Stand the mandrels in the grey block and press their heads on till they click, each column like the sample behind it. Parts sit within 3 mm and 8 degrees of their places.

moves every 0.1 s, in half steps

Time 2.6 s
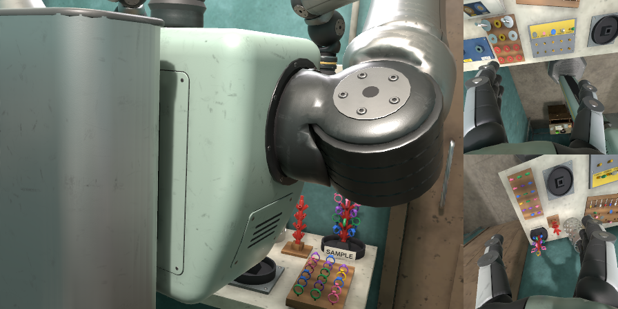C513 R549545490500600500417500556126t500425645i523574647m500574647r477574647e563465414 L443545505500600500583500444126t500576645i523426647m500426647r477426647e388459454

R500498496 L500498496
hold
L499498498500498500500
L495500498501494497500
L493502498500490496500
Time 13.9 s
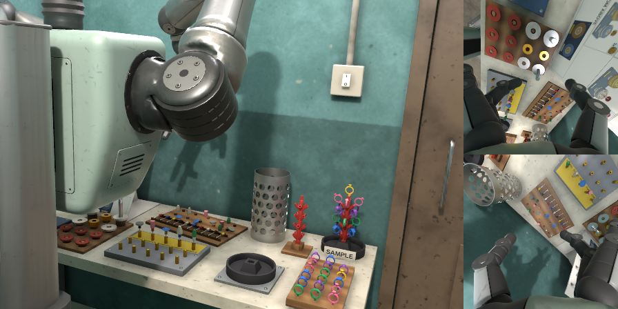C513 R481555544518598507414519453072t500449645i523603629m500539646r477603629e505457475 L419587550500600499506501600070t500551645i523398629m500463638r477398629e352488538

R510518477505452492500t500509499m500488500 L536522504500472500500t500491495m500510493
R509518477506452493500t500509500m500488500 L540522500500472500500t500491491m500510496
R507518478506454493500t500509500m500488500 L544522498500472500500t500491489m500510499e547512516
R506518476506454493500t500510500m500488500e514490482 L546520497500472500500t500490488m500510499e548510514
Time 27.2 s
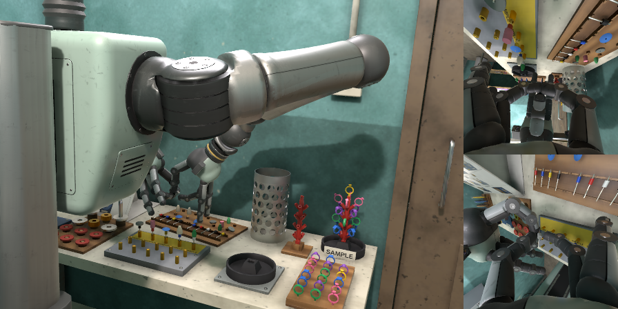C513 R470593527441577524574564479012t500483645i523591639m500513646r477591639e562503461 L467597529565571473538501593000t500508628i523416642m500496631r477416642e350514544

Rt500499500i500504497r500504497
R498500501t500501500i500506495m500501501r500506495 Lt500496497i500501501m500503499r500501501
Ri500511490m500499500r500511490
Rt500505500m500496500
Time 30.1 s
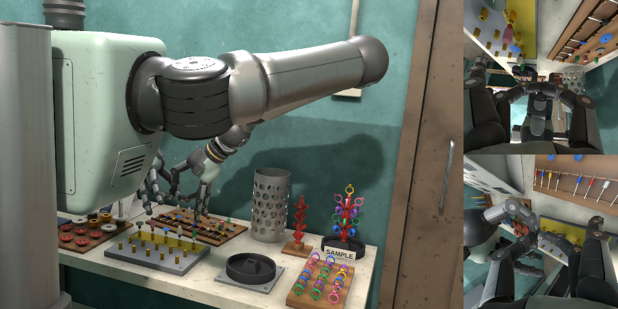C513 R470593528441577524574564479013t500483645i523586642m500514646r477586642e561503461 L467597529565571473538501593000t500508629i523410639m500496631r477410639e350514544

Ri500511492m500501500r500511492 Li500502501r500502501
R497500499i500511491r500511491 Li500504502r500503502
Rt500501500i500509492m500499500r500509492 Li500504502r500504503
R497500499t500504500m500495500 Li500503502
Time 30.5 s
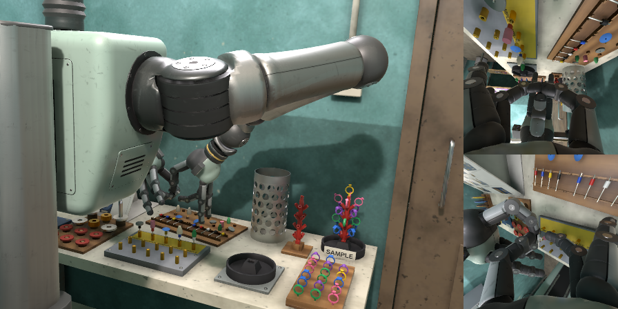C513 R470593528441577524574564479015t500482645i523597634m500514646r477597634e561503462 L467597529565571473538501593000t500508629i523413640m500496631r477413640e350514544

hold
Rt500504500m500495500
Rt500505500m500495500 Lt500496497
Rm500495500 Li500501500
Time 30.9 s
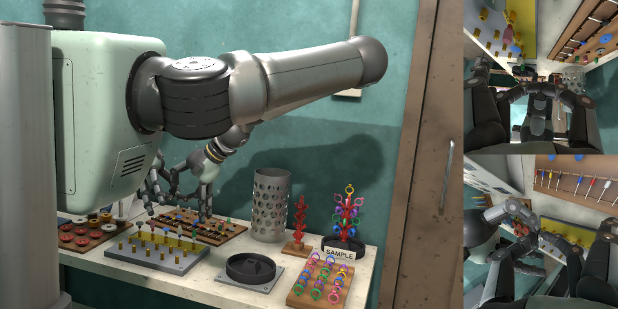C513 R470593528441577524574564479007t500485645i523598633m500510647r477598633e561503462 L467597529565571473538501593000t500508629i523415642m500496631r477415642e350514544

Rt500505500m500500499
Rt500506499m500501499
Rt500507499 Li500499499r500500499
Rt500507499m500499500 Li500497499r500498499
Rt500507499m500499500 Lt500495497i500496498r500497498
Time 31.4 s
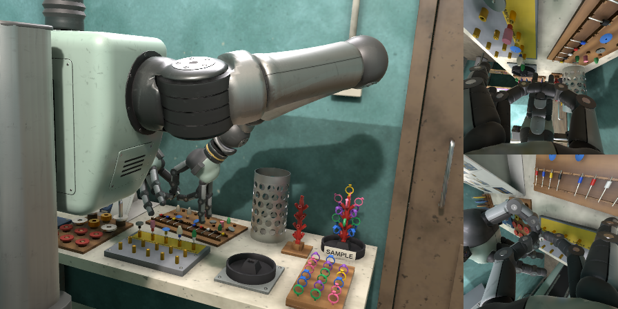C513 R470593528441577525574564479007t500487646i523598633m500512647r477598633e561503462 L467597529565571473538501593000t500508629i523415641m500496631r477415641e351514544

Rt500504498m500496498 Li500496498r500496498
Rt500507497i500503498m500490496r500503498 Lr500497498
Rt500510495i500499501m500486494r500499501 Lt500496497r500498499
Ri500495504m500486494r500495504 Lt500499499i500501500m500501500r500501500
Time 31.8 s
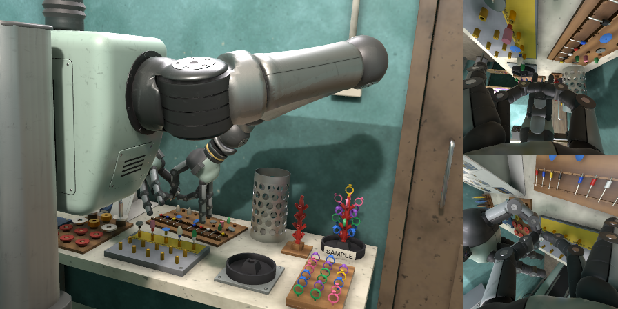C513 R470593528441577525574564479004t500488646i523599632m500510646r477599632e561503462 L467597529565571473538501593000t500508629i523411639m500496631r477411639e351514544

Rt500511495i500493506r500493506 Lt500501500i500501501m500499500r500502501
Ri500493505r500493505
Ri500495504r500495504 Lt500501499
Ri500497502 Lt500501499m500498500
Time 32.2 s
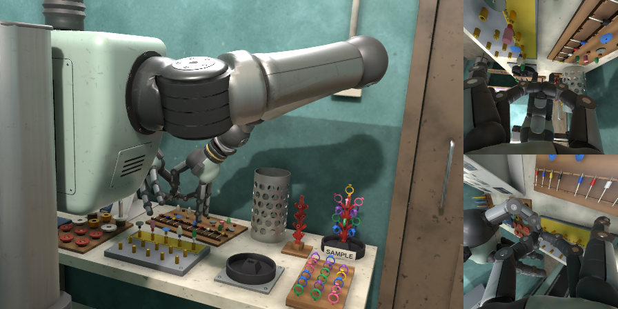C513 R470593528441577525574564479003t500489645i523589640m500509646r477589640e561503462 L467597529565571473538501593000t500510630i523412640m500495631r477413640e351514544

R501502497500500500500t500510496 Lt500503499m500497500
Lt500506499i500496497m500491499r500496498
Ri500499500r500499500 Lt500508499i500491494m500491499r500491494
Lt500508499i500489492m500494500r500489492
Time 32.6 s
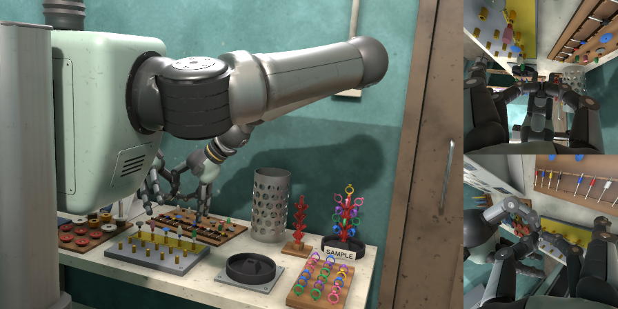C513 R470593528440577525574564479003t500489645i523588640m500509646r477589640e561504462 L467597529565571473538501593009t500515629i523409638m500488631r477409638e350514544

Ri500497501r500498501 Lt500505499i500490493r500490492
Ri500495503r500495503 Lt500500499r500493494
R501496497i500494503r500494503 L497498499t500497500i500496496
R515486490501500497500i500494503 L486494503501498502500r500497498
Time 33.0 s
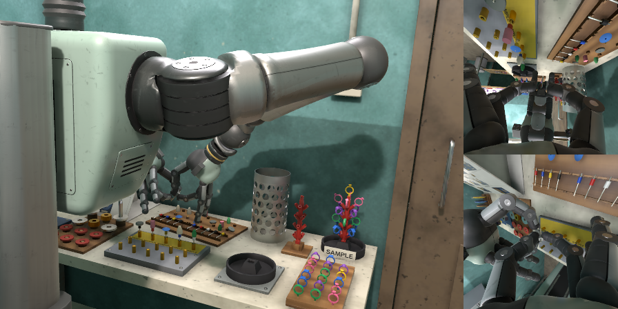C513 R470593528441577524574564479003t500489645i523584643m500509646r477585642e561503461 L467597529565571473538501593015t500519628i523400631m500486631r477399630e350514544

R533474479500502496500e513474467 L473490508501494504500t500497501e482484492
R548476463495512487500i500497501r500496502 L473492513504482511500t500498500
R554486450489520476500 L478498515505468518500
R548504435481528467500 L487508522503456525500
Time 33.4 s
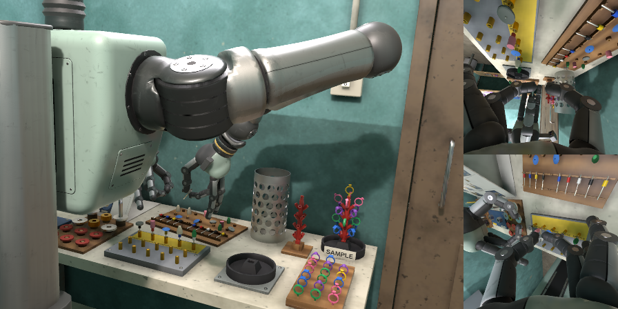C513 R480589520451583526578556470002t500489645i523579645m500509646r477580644e564497453 L461596532563576483525501597012t500516629i523398629m500486631r477397629e347510542

R537518424474536459500 L492516531503446531500
R520528422468540456500e439440566 L496520536500444534500
R505536428467540457500e413446597 L499524537496444534500
R488542440464538460500e392468616 L502526538493442533500
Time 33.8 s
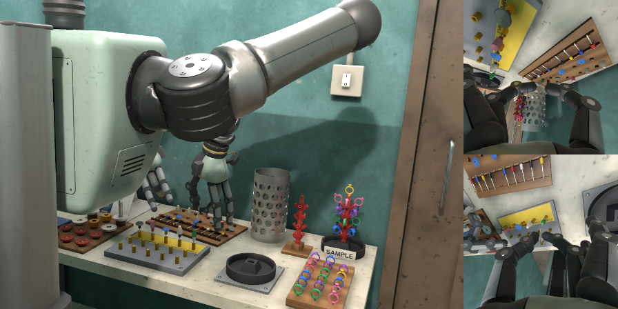C513 R486596504485598515576521439002t500489645i523579645m500509646r477579645e553485464 L460601540545589505483503598012t500516629i523398629m500486631r477397629e361505546

R472546455464536467500e384494617 L503528537489440532500
R465540475471528475500 L505530535486442531500
R465534492481518484500 L506534534483442528500e591504504
R476530498489510493500 L508536531479442525500e580518502
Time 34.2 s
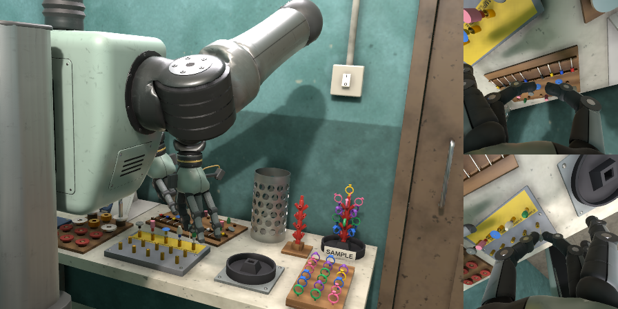C513 R480605498505600495563493422002t500489645i523579645m500509646r477579645e532486485 L460608549520598509441505581012t500516629i523398629m500486631r477397629e381504548

R490528497 L508536527479446523500
R500518496500500500500 L506532517481458518500
L504528509485468512500
L499526503493482505500
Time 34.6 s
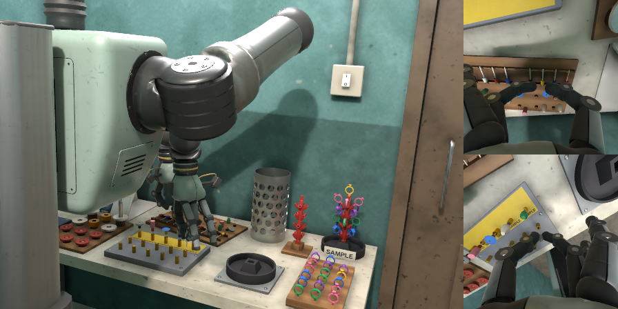C513 R479609498506600493561491422002t500489645i523579645m500509646r477579645e530490488 L462616554504600498417505556012t500516629i523398629m500486631r477397629e393510548

L497526499498494501500
L497516499
L499506498
hold
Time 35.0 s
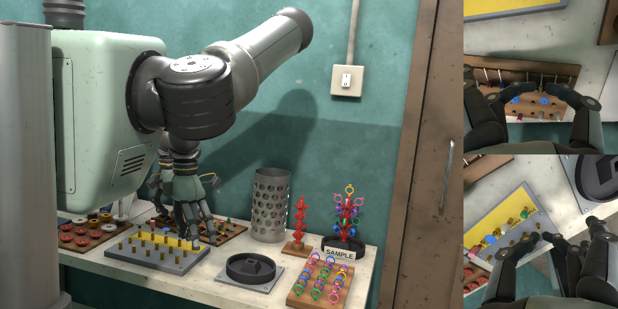C513 R479609498506600493561491422002t500489645i523579645m500509646r477579645e530490488 L461620554504600497415505553012t500516629i523398629m500486631r477397629e393513548

hold
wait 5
R497500499
R497502499
R497504499
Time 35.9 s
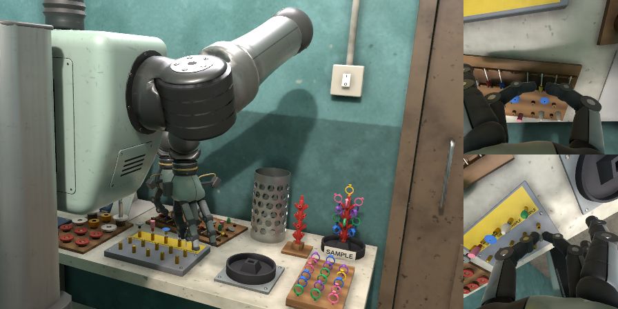C513 R479609498506600493561491422002t500489645i523579645m500509646r477579645e529490488 L461620554504600497416505553012t500516629i523398629m500486631r477397629e393513548

R499506498
R499508498
R499510498 L499498498
R499510498
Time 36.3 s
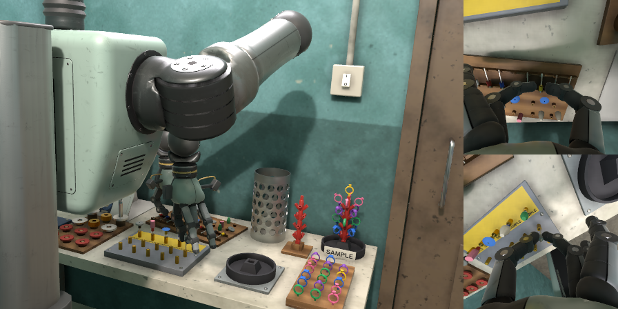C513 R479611498506600493561491422002t500489645i523579645m500509646r477579645e529492489 L461620554504600497416505553012t500516629i523398629m500486631r477397629e393513548

R499510498
R499510496
R499510496
R499508498
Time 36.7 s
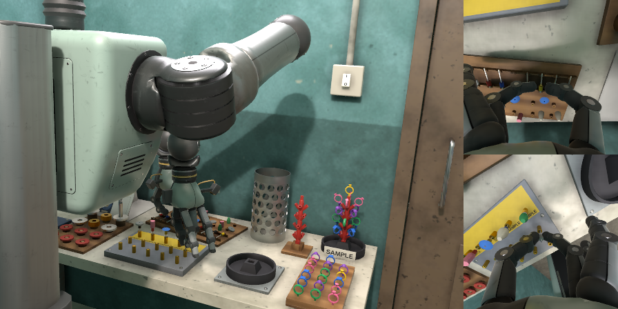C513 R478614498506600493561491422002t500489645i523579645m500509646r477579645e529494490 L461620554504600497416505553012t500516629i523398629m500486631r477397629e393513548

hold
hold
hold
Rt500511495i500499501m500485493r500499500 L499506498
Rm500484493 L500514500
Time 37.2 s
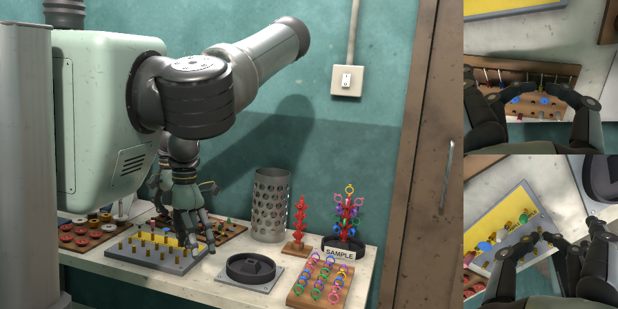C513 R478614498506600493561491422002t500489645i523579645m500509646r477578645e529494490 L461620554504600497416505553012t500516629i523398629m500486631r477397629e393514548

L499518498
L501518497
L501512497
Rm500484492 L499504498
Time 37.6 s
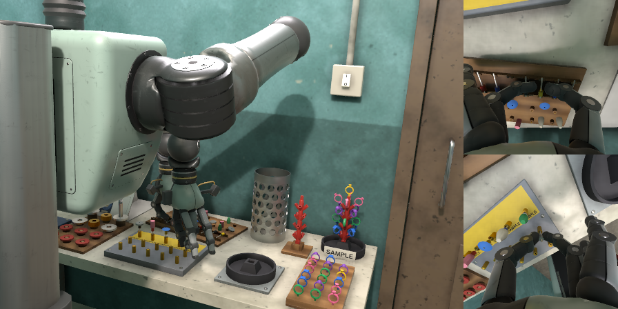C513 R478614498506600493561491422002t500490645i523578645m500509646r477578645e529494490 L461624554504600497416505553011t500515628i523398629m500486631r477397629e394516548

Rt500505498m500492497 L499504498t500498501m500504500
Rt500501500m500499500 Lt500497501m500506500
Rt500499500m500501500 Lt500497501
Lt500497501m500506499
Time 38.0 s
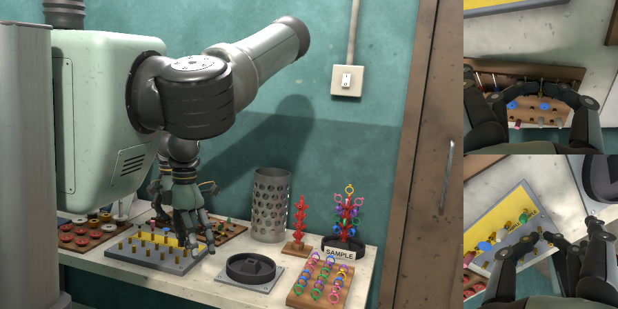C513 R478614498506600493561491422005t500489645i523578646m500511647r477578645e529494490 L461624554504600497416505553004t500512628i523398629m500491631r477397629e395516548

Rt500499499m500500499 Lt500497501m500505499
Rt500499499m500501499 Lt500497501m500504500
Rt500494500i500502499m500505500r500502499 Lt500497501
Rt500493500i500513493m500506500r500512493 Lt500496501
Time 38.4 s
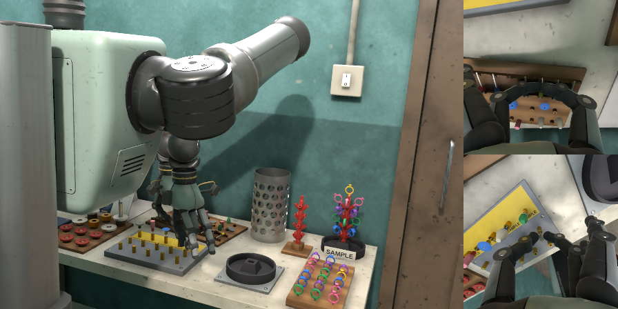C513 R478614498506600493561491422008t500487645i523578645m500513646r477578645e529494490 L461624554504600497416505553000t500509628i523398629m500494631r477397629e395516548

Rt500495500i500519489m500504500r500514492 Lt500501500m500502498
Rt500498500i500518488m500501500r500514492 Lt500499499i500503503m500506496r500502502
Rr500514490 Li500504504r500504503
Ri500505496r500511492 Lt500498499i500506505r500505504
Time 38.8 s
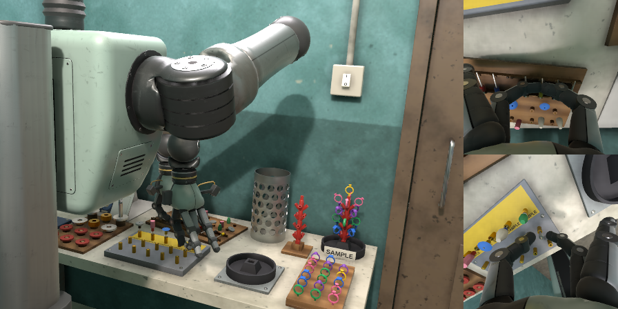C513 R478614498506600493561491422017t500482645i523596635m500516646r477594636e529494490 L461624554504600497416505553000t500509628i523399631m500495630r477398630e395516548

Ri500507494 Li500506505m500505498r500505504
Ri500508493r500504497 Li500503503r500506505
Ri500504496r500502498 Li500504503r500506505
R499496498i500503497 L497500499i500501501r500506505
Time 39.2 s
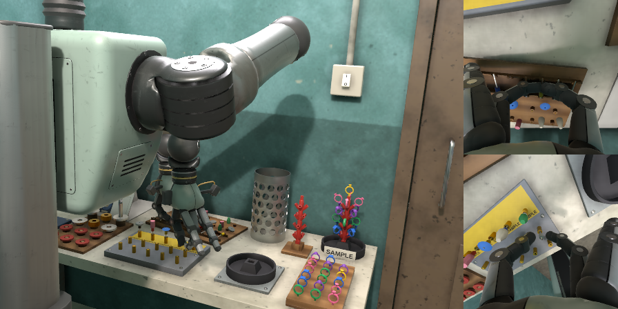C513 R478614498506600493561491422016t500482645i523600631m500516647r477601630e529494490 L462624554505600497416505553000t500509628i523404635m500496630r477400632e394516548

R499482498503498501500i500504497r500501499 L497490499
R500464500505496502500i500504496 L497476497504502499500
R502448510512488508500 L499466492509514495500e489474500
R504442522522478517500i500501499 L501466485514530491500e483468500
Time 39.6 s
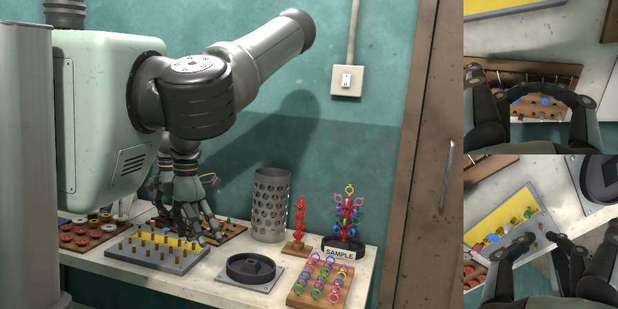C513 R478606500501600500567499426016t500482645i523602629m500516647r477602629e536486482 L461619553508600501420506560000t500509629i523405636m500496631r477405636e391511548

R508434538531470527500 L503462475520544484500e466466500
R508428550534464532500 L504460466522554479500
R507430559533462537500 L505460462522558474500t500496498i500499499
R506436566533462541500e590532399 L504462460520558473500
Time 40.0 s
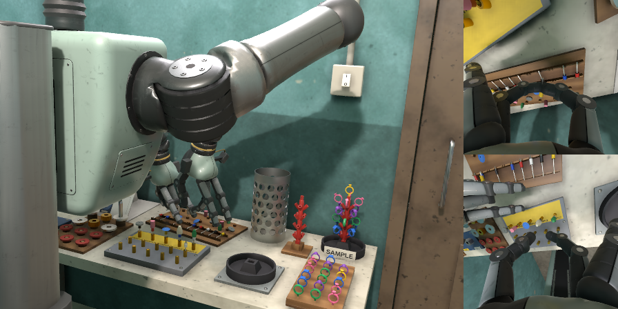C513 R480592510478596519579529446016t500482645i523603629m500516647r477602629e552486465 L463612547524597510447504585000t500509629i523405636m500496630r477406636e381506548

R501450564528462541500 L504466460515558471500
R497462559524464540500 L504468460511558468500
R491484544518472532500 L504468460509558467500e413512490
R485502529513482523500 L504468460504558464500e418518486
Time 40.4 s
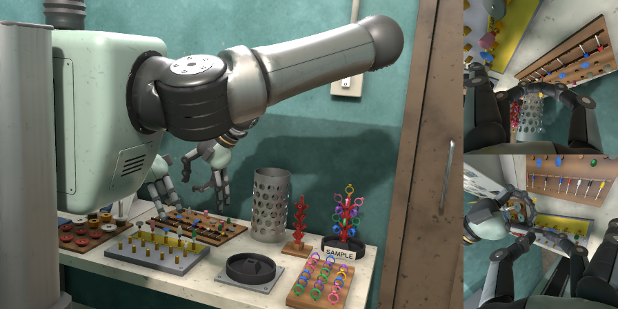C513 R479584523446581525577559475016t500482645i523603629m500516647r477602629e564496453 L465604538548588503489502599000t500508629i523407637m500496630r477406636e364507547

R480512514505490513500 L505468462500558466500
R481516507 L505470464498556467500
R488512502 L506476470496546474500t500498499m500505497
L504484481495532481500
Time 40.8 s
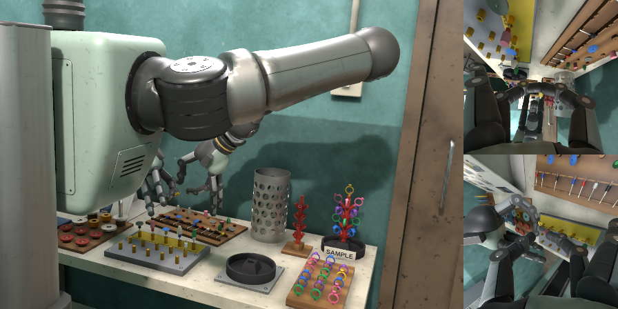C513 R475587526441577524574564480016t500482645i523603629m500516647r477602629e564500455 L466598531564574480529500596000t500508629i523407637m500496630r477406636e352511544

L502490489496518489500
hold
hold
R497498499 L499500498500500500500
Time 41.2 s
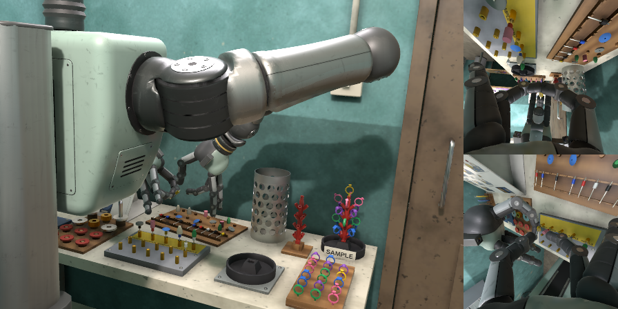C513 R475587526441577524574564479016t500482645i523603629m500516647r477602629e564500455 L467597529566570473537501593000t500508629i523407637m500496630r477406636e350512544

R497500499
R492506501
R486514503
R481520505
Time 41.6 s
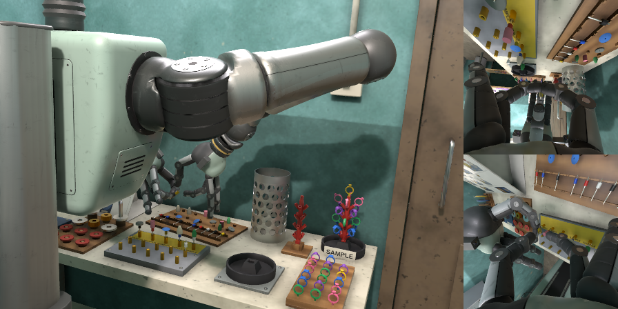C513 R473589527441577524574564480016t500482645i523603629m500516647r477602629e563501457 L467597529566570473537501593000t500508629i523407637m500496630r477406636e351512544

R479520506
R484514504
R492508501 L499498498
R497504497
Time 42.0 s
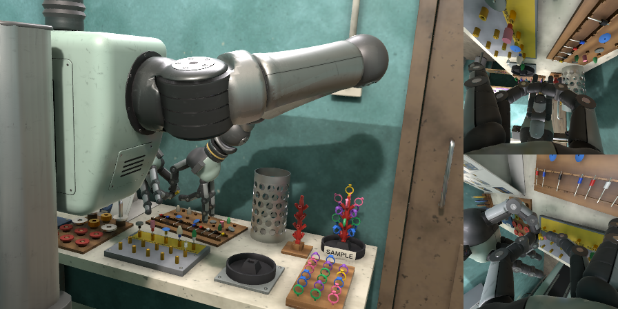C513 R470592528441577524574564479016t500482645i523603629m500516647r477602629e561503461 L466597529566570473537501593000t500508629i523407637m500496630r477406636e351512544

R499500496
hold
Rt500501500m500499500
Rt500505500m500495500
hold
Rt500505500m500495500
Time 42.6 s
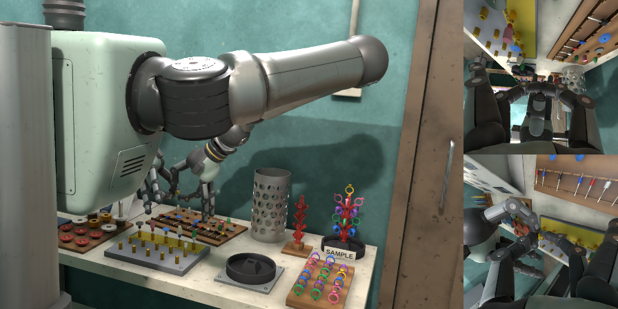C513 R470592528441577524574564479011t500485645i523603629m500513647r477602629e561503461 L466597529566570473537501593000t500508629i523407637m500496631r477406636e351512544

Rt500505500m500495500
Rt500506500m500495500
Rt500506500m500498500 Lt500497498r500501501
R499500498502500499500t500502499 Li500499499r500502501
